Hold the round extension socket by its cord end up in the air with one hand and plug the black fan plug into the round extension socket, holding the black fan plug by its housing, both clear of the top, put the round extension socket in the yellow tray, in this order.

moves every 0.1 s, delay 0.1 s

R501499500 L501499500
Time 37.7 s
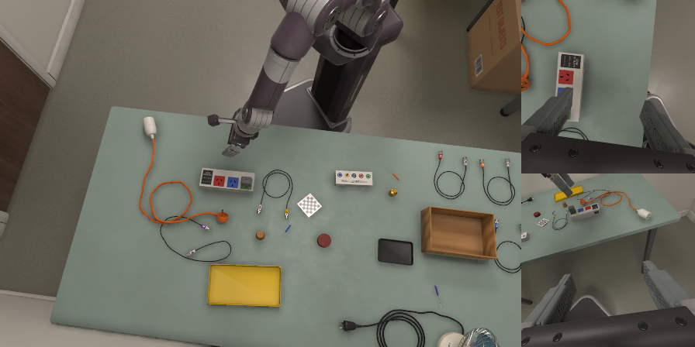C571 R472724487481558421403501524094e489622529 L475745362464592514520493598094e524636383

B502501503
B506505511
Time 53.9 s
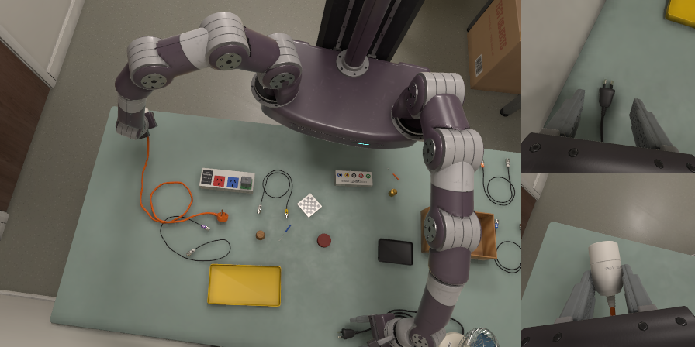C571 R400772390485586548595499530039e440661369 L567776224451586490488505599064e598684284

L497523500500500500494
L497523500
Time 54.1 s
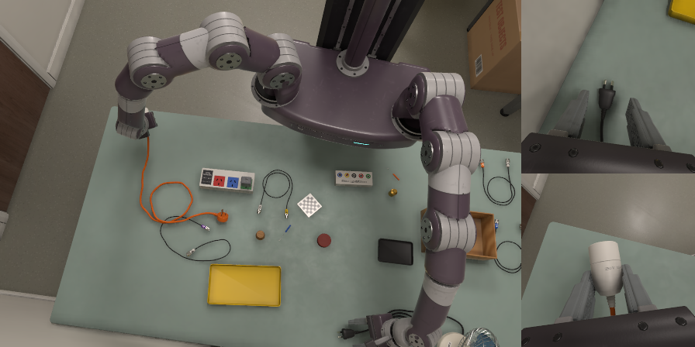C571 R400772390485586548595499530039e440661369 L567780224451587490489505599053e597688284

L497518500499500500496
L497515500
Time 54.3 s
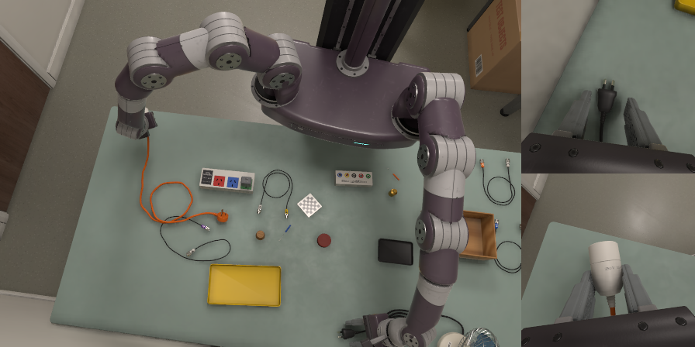C571 R400772389485586548595499530039e440661369 L566785223451587490489505599047e596694284

L498511500
L500507501
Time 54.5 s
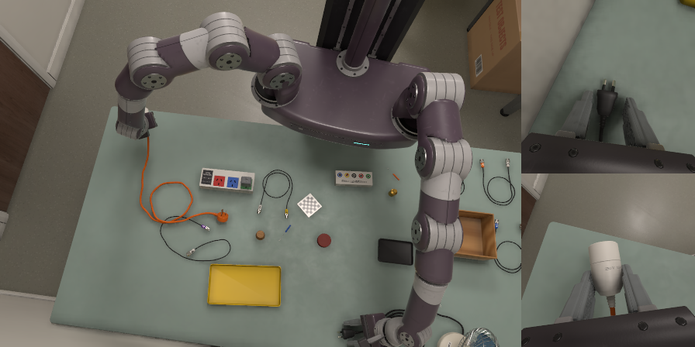C571 R400772390485586548595499530039e440661369 L565789223451587490489505599043e596698285

hold
L501500501
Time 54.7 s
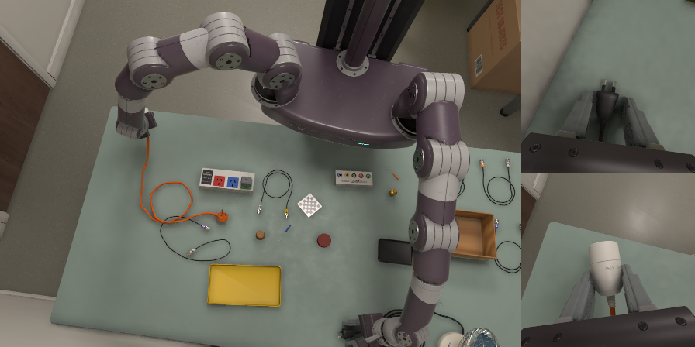C571 R400772390485586548595499530039e440661369 L565790223451587490489505599043e596700285

L501500501500500500460
L501500501500500500460
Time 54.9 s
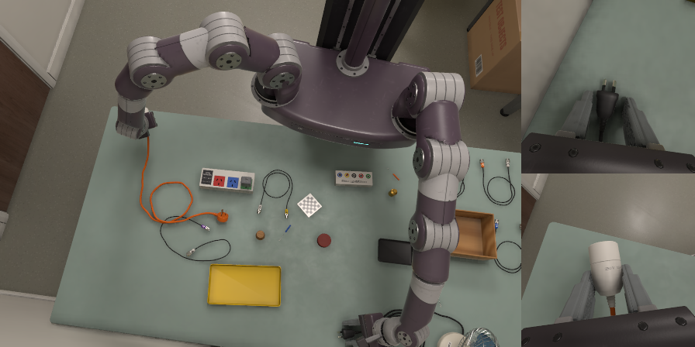C571 R400772390485586548595499530039e440661369 L565790223451587490489505599043e596700285

L501500501500500500460
L500500500500500500490
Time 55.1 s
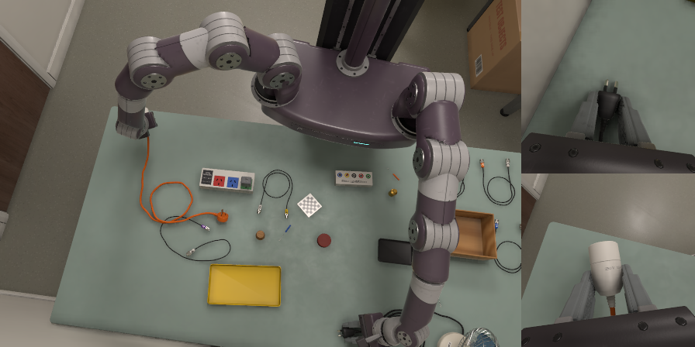C571 R400772390485586548595499530039e440661369 L565790223451587490489505599028e596700285

L500499501500500500490
L500495503500500501490
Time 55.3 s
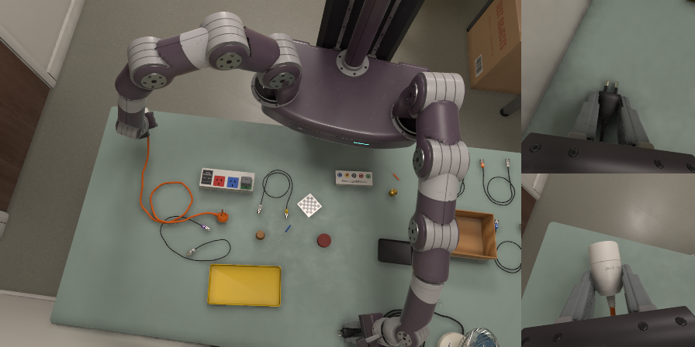C571 R400772390485586548595499530039e440661369 L565790223451587490489505599028e596700285

L499489505
L499479509
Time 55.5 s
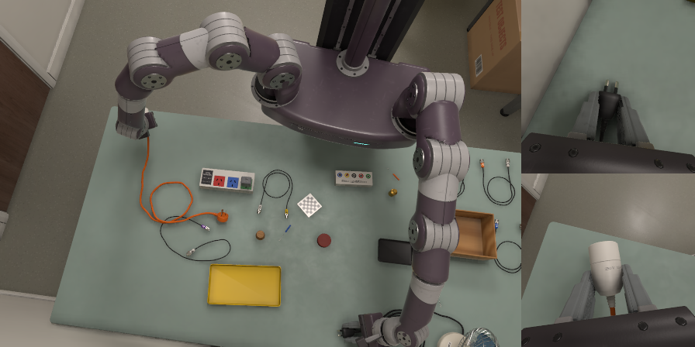C571 R400772389485586548595499530039e440661369 L564790224451587490489505599028e596699285

L497472513
L497468515500501499500
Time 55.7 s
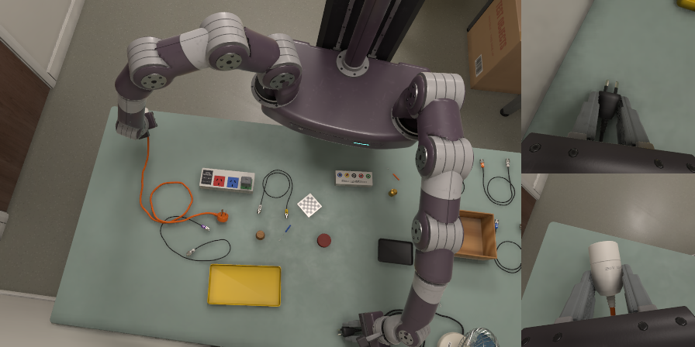C571 R400772389485586548595499530039e440661369 L564786225450586489488505599028e596693285

L496469515
L497476512
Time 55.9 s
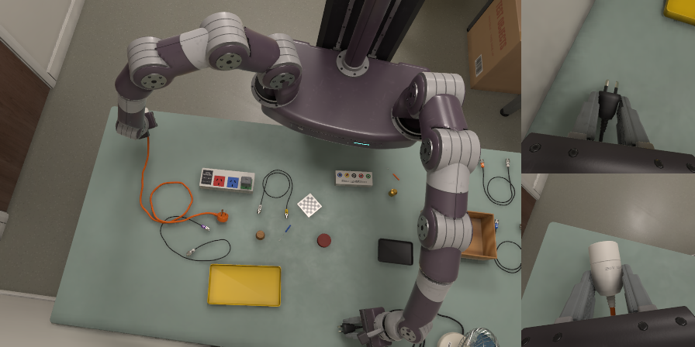C571 R400772390485586548595499530039e440661369 L563780228451586489489506599028e595683285

L499484508
hold
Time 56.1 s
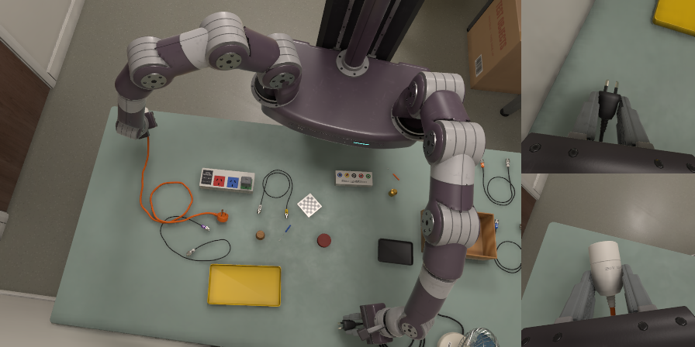C571 R400772390485586548595499530039e440661369 L562775230451587489489506599028e594677286

L501497502
hold
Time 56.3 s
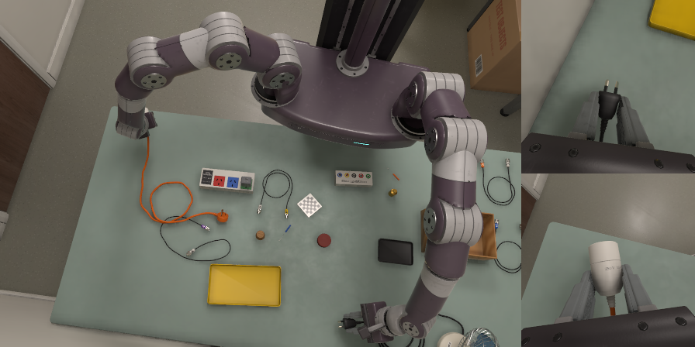C571 R400772390485586548595499530039e440661369 L562773231451587490489506599028e594675286

hold
R505495498498502500500 L499498502
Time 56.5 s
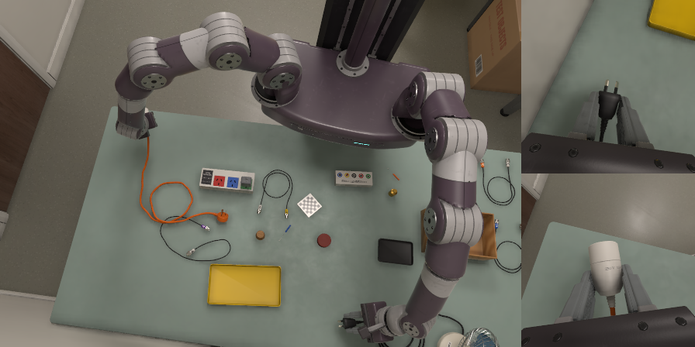C571 R400772389485586548595499530039e440661369 L562773231451587490489505599028e594675286

R511491494497504500500 L498497504
R520484487495508500500 L495495507
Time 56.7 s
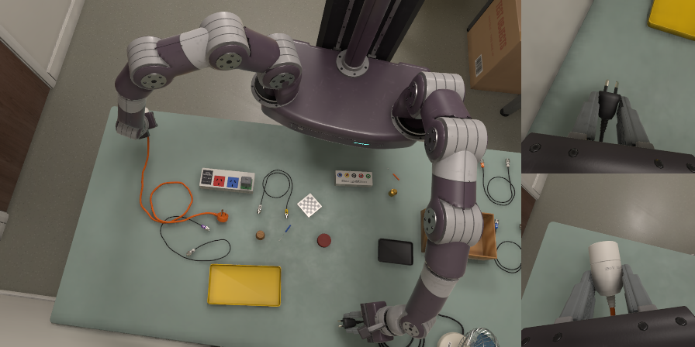C571 R401772389486587548596500529039e441660369 L561773231451587490489505599028e594674287

R529478481493512500500 L493493511501500501500
R535474475491514500500 L489491515
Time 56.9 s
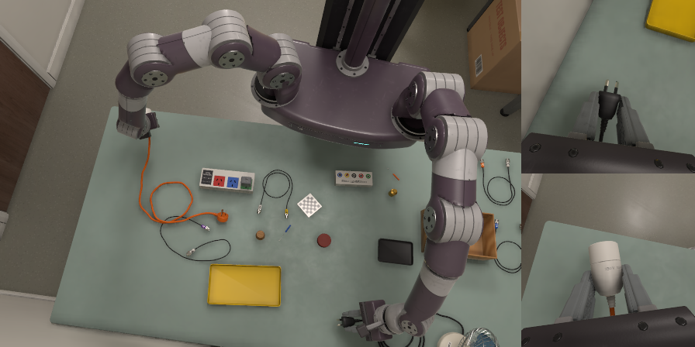C571 R404769387488588545597501524039e443656368 L560772233451587490489506599028e593673287

R539472473491515499500 L487489518502500501500
R540472471491517498500 L484487521
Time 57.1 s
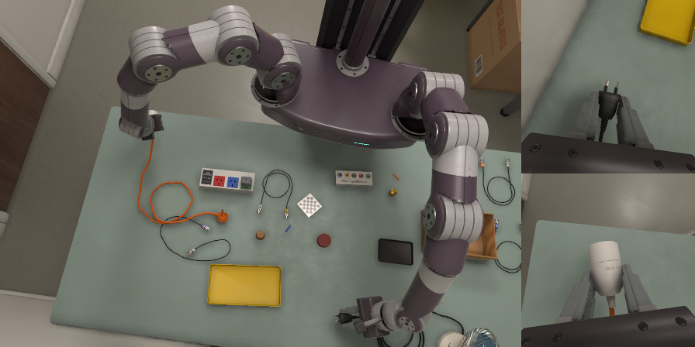C571 R411764381491591541599503515039e446649366 L558771235450586490489505599028e592670288

R539473469490518498500 L481487523502501501500
R538475468490517498500 L481487523
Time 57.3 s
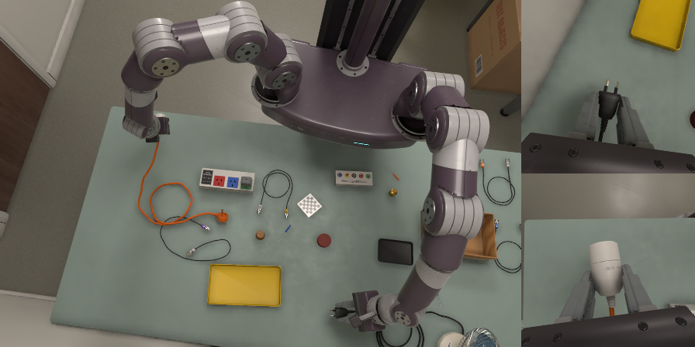C571 R419758375496593536600503503039e451642365 L554768239450586491489504599028e590666290

R537476468491517497500 L481486523502501501500
R536478467491518496500 L481486523
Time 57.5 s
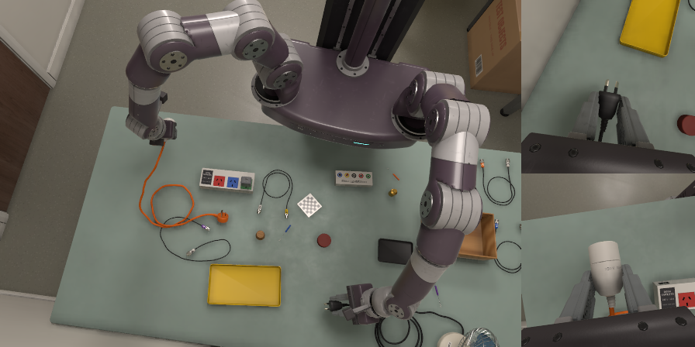C571 R427753368500596530600503491039e456636363 L550765244449586492490503599028e587662292

R534480467491518496500 L482486523502500501500
R533482466492518496500 L482486523502500501500
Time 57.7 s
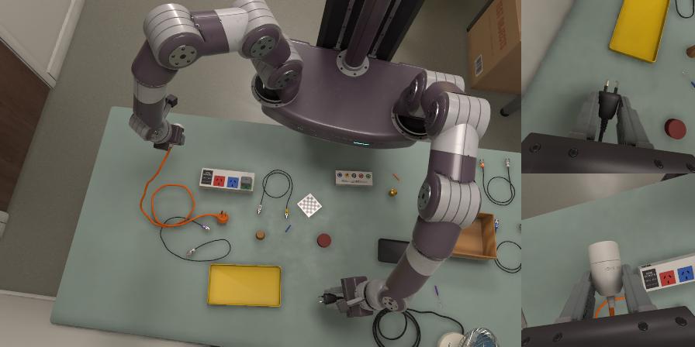C571 R434748361505597524598500478039e461631362 L546763249449586493490502599028e585659294

R533483465492518495500 L481486523502501501500
R531485464492517494500 L481487523
